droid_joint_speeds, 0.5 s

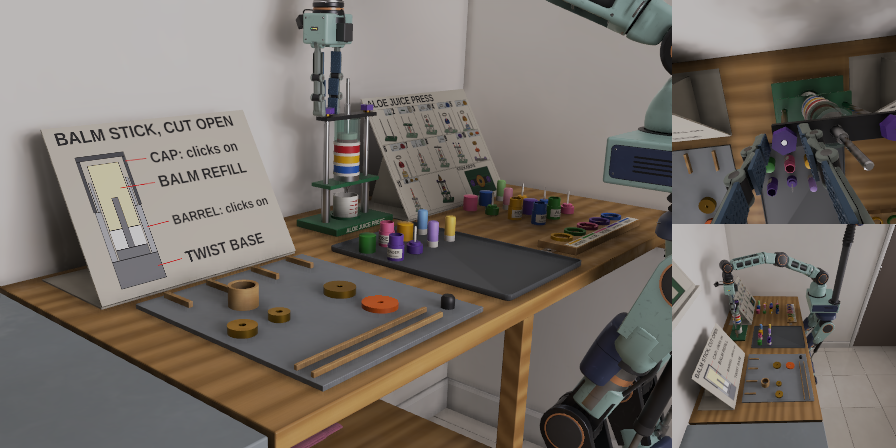R joints -18 60 14 37 -12 84 18, 657 265 270, 0 1 -100, 15 -99 -1, 39. Torso joints 385. Base. Camera -426 1430 441, 65 -72 -26, -74 -67 1

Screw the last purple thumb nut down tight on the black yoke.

[0.08, 0.01, 0.26, 0.02, -0.23, 0.00, -1.93, 0.72, 0.000, 0.000, 0.000, 0.000]
